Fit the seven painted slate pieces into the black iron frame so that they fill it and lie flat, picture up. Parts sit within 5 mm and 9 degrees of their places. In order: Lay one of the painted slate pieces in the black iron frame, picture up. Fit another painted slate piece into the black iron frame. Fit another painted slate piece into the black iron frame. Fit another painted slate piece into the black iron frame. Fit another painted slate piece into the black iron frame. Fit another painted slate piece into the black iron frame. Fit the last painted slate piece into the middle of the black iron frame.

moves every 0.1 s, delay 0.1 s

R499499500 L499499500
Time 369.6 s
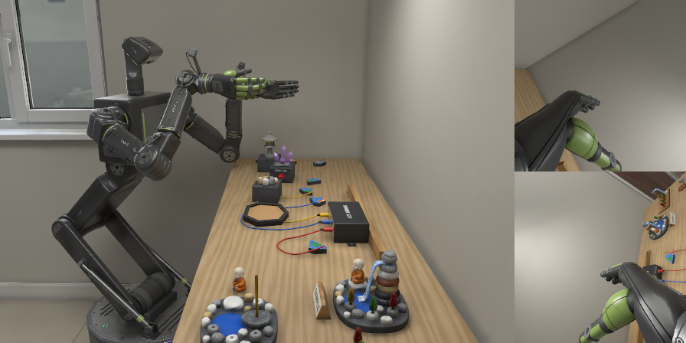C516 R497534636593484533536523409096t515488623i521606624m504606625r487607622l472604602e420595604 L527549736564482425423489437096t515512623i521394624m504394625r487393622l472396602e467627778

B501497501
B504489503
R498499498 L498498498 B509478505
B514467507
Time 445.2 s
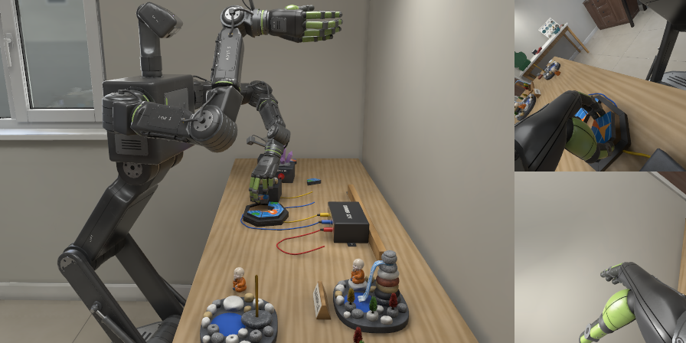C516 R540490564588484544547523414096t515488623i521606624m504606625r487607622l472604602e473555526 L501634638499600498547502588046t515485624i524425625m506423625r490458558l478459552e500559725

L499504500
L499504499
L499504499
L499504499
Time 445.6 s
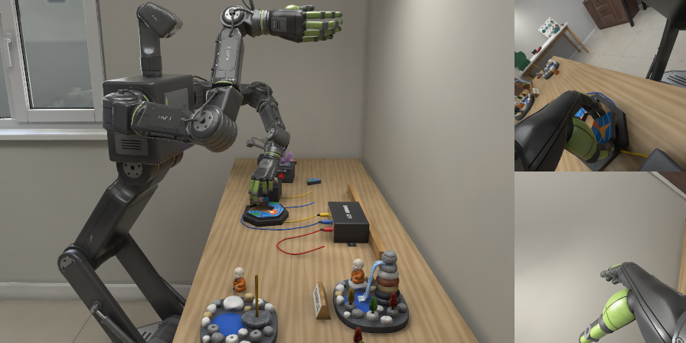C516 R541490564588484544547523414096t515488623i521606624m504606625r487607622l472604602e473555526 L501636638499600498547502588046t515485624i524425625m506423625r490458558l478459552e501560725

L499504499
L499503500
L498501501
hold
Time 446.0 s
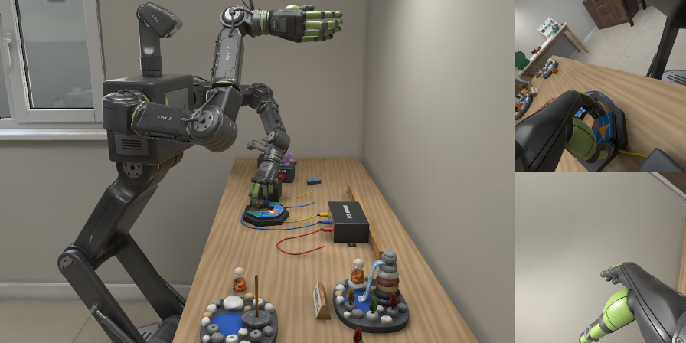C516 R541490564588484544547523414096t515488623i521606624m504606625r487607622l472604602e473555526 L501639638499600498547502588046t515485624i524425625m506423625r490458558l478459552e501561724

hold
hold
hold
L499499500t499494500m500503500
Lt500498500i500501500m500501500
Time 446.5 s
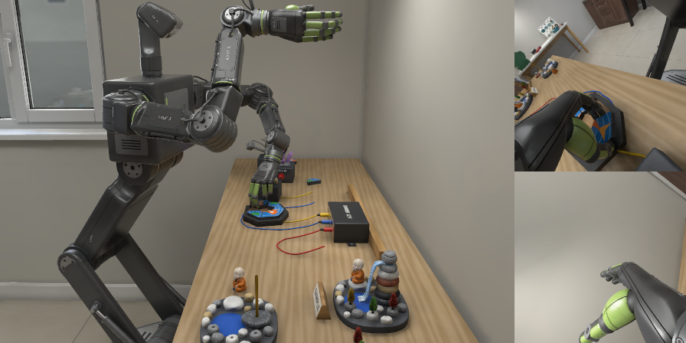C516 R540490564588484544547523414096t515488623i521606624m504606625r487607622l472604602e473555526 L501639638499600498547502588046t515485624i524425625m506423625r490458558l478459552e501561725

Lt500501500i500499500m500499500
Lt501503500i500497500m500497500
Li500497500
Lt500502500i500497500
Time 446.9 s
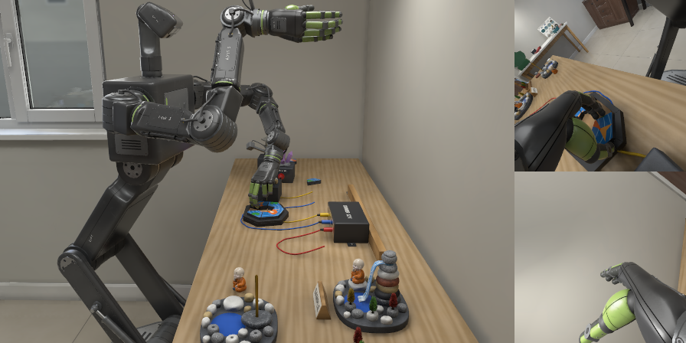C516 R540490564588484544547523414096t515488623i521606624m504606625r487607622l472604602e473555526 L501639638499600498547502588050t515487624i524422625m506421626r490458558l478459552e501561725

Li500497500r500501504l500501502
L499498499t499500500i500498500l501503503
L499496499l500502505
L499485500t500499500r500500502
L499473500499499498500t500495500i500505500m500505500r500501505l500500504e496485507
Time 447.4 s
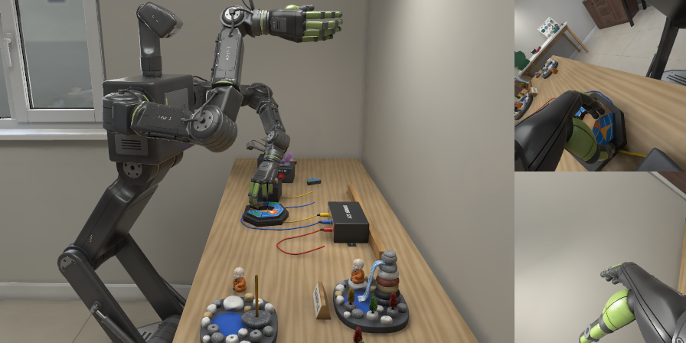C516 R541490564588484544547523414096t515488623i521606624m504606625r487607622l472604602e473555526 L501638638499600498547502588053t515488624i524419625m506420626r490459562l479461555e501561725

L500462501495497491500t500495500
L503458502492494484500t500495500i500505500
L515468505491483484500t500496500i500501500m500502499r500499500
L528482507491472489500t500498500i500501500m500501500
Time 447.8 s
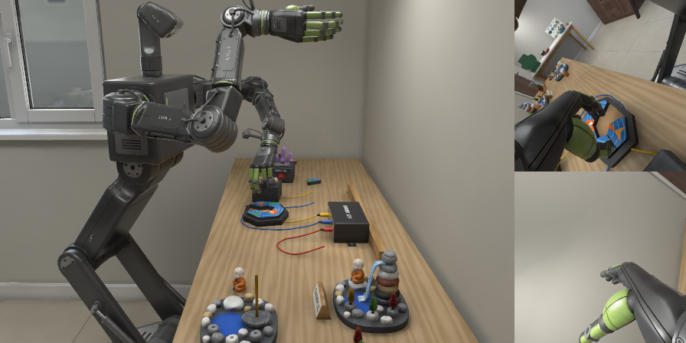C516 R541490564588484544547523414096t515488623i521606624m504606625r487607622l472604602e473555526 L503624638512599492543502590044t515483624i524424625m506424626r490460566l478461559e495554732

L535493509491466495500t500497500i500502500m500503500r500500499
R500500499 L537497510491464499500t500501500i500501500m500500501r499500500
L535498511492463501500t500501500m500499500
L533498513492463502500t500501500r500500501
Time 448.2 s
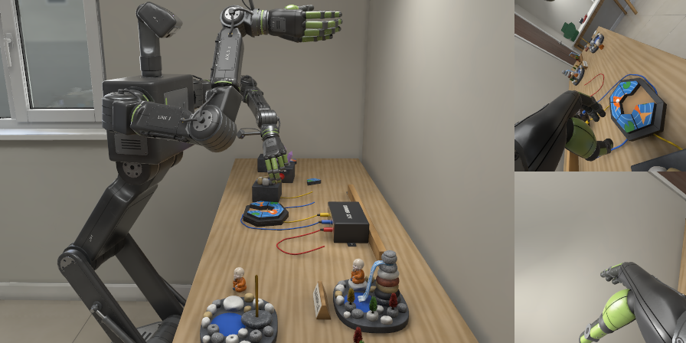C516 R540490564588484544547523414096t515488623i521606624m504606625r487607622l472604602e473555525 L517619642526596488499512599039t515480624i524426625m506426626r490460565l478461559e485554740

L532499514491463502500
L531499516491462501500
L529500517491462501500
L527500518491462501500
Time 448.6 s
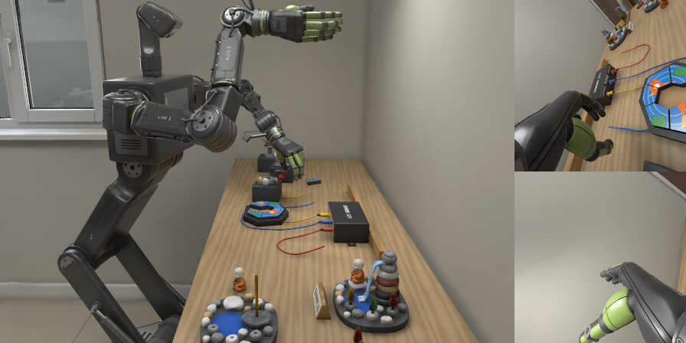C516 R540490564588484544547523414096t515488623i521606624m504606625r487607622l472604602e473555526 L532619648529595491447524581041t515481624i524426625m506425625r490460566l478461559e482559742

L525500519491462501500e508508494
L523499521491462501500e511505492
L521499523491462501500
L519500523491462501500
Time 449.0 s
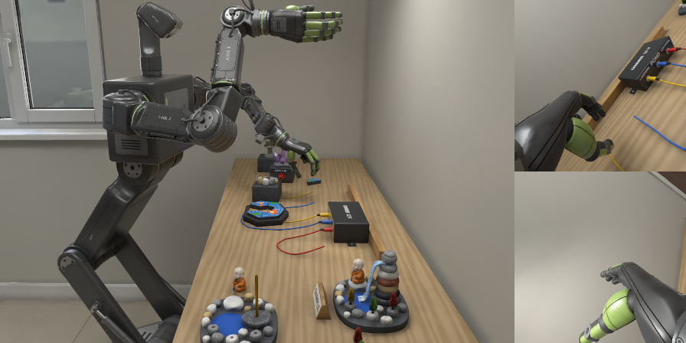C516 R541490564588484544547523414096t515488623i521606624m504606625r487607622l472604602e473555526 L543619657531595494412531537041t515481624i524426625m506425625r490460566l478461559e484562740

L516500525491462500500
L514500526491462500500
L512500528490462501500
L511501529491462501500
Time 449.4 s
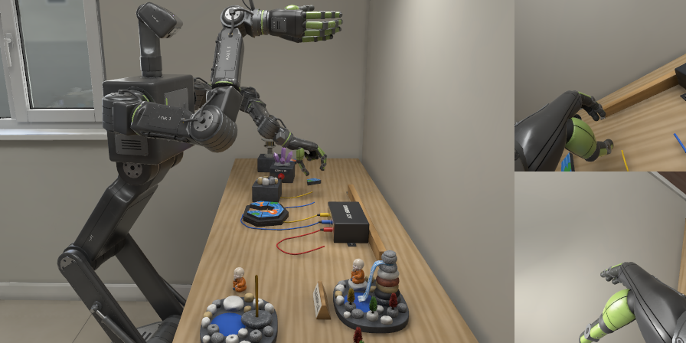C516 R541490564588484544547523414096t515488623i521606624m504606625r487607622l472604602e473555526 L551619668533594497407532481041t515481624i524426625m506425625r490460566l478461559e489566736

L509501530491462501500e511504490
L507501531491463502500e510502490
L505501533492463503500e508502492
L503502534492463504500
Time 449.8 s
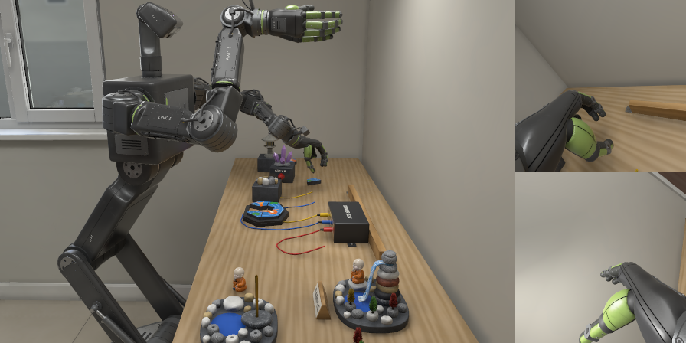C516 R541490564588484544547523414096t515488623i521606624m504606625r487607622l472604602e473555526 L556619682531595501432523430041t515481624i524426625m506425625r490460566l478461559e492568732

L501502534493463505500
L499502535493464507500
L498504536494464508500
L498506537494465510500
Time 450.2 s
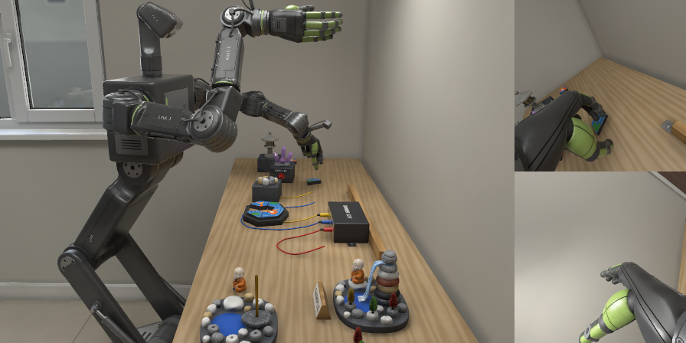C516 R541490564588484544547523414096t515488623i521606624m504606625r487607622l472604602e473555526 L556621697522597504479509403041t515481624i524426625m506425625r490460566l478461559e494569730

L496512536495466512500e507502492
L495518534496469512500
L496524524498478508500
L497528513499488504500
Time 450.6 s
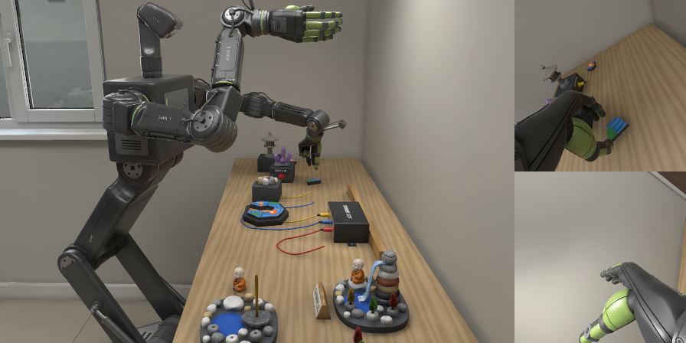C516 R541490564588484544547523414096t515488623i521606624m504606625r487607622l472604602e473555526 L555627713503600503528502404041t515481624i524426625m506425625r490460566l478461559e497571727

L497519504
hold
L499498500
L499498500500500500500
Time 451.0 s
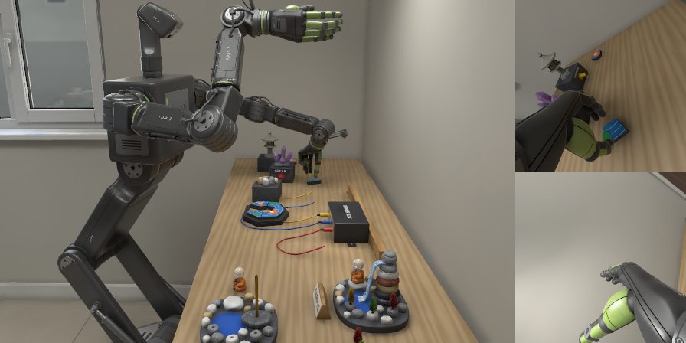C516 R541490564588484544547523414096t515488623i521606624m504606625r487607622l472604602e473555526 L554635716499600502538502407041t515481624i524426625m506425625r490460566l478461559e497574725

hold
L500500499
L501506499
L501514500500501500500
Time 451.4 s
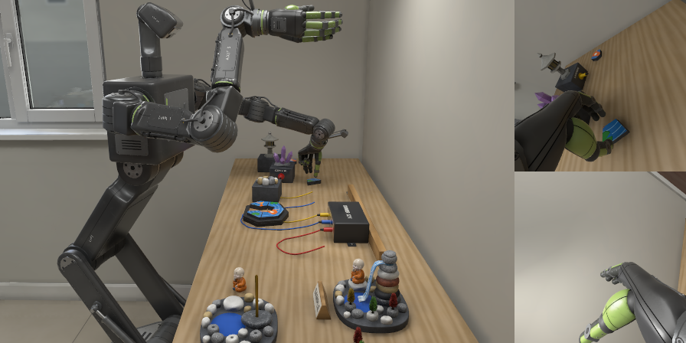C516 R540490564588484544547523414096t515488623i521606624m504606625r487607622l472604602e473555526 L554635716499600502538502408041t515481624i524426625m506425625r490460566l478461559e498574725

L500516500
L499513500t500495500i500505500m500505500
L499507499
L499502499t500495500i500505500m500505500
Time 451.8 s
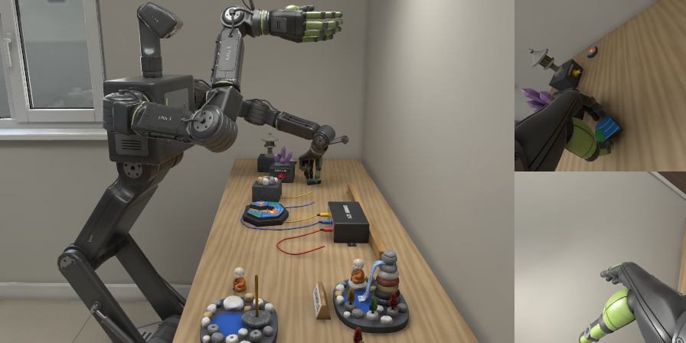C516 R541490564588484544547523414096t515488623i521606624m504606625r487607622l472604602e473555526 L555642716499600501537502407039t515480624i524427625m506426625r490460566l478461559e498577723

Lt500501500i500501500m500505500
Lt500499500m500501500
Lt500494499i500503499m500502499r500500499l501499499
Lt501490498i500504499r500500497l501500497
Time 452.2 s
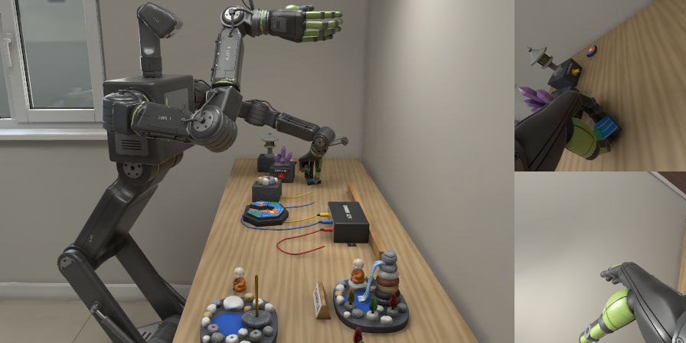C516 R540490564588484544547523414096t515488623i521606624m504606625r487607622l472604602e473555526 L555643716499600502537502407034t515479625i524430626m506430626r490460566l478461559e498577723

Lt501491498m500503499l501500497
Lr500500497
Lm500504499r500500497l500500497
Lr500500497
L498499500
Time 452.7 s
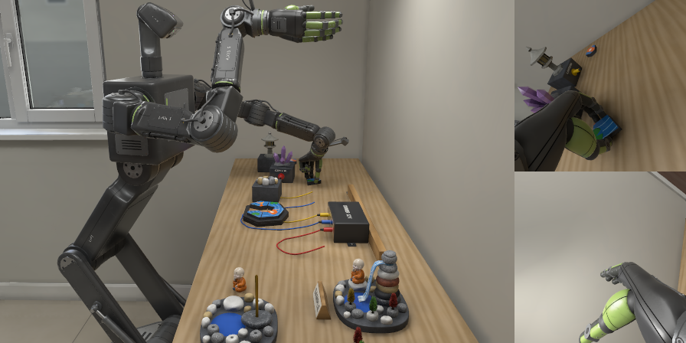C516 R541490564588484544547523414096t515488623i521606624m504606625r487607622l472604602e473555526 L555643716499600501537502407032t515477624i524430625m507430625r490460562l479461556e498577722

Lr500499497l500499498
hold
hold
L499486499501501499500r499499499l500499499
